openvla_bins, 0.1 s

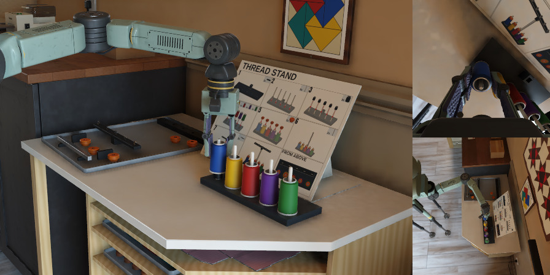R 31 25 1389, -2 95 30, 98 8 -19, 37. Base. Camera 538, 2 -95 -30

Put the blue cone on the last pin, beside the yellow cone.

128 132 129 128 128 128 1 128 128 128
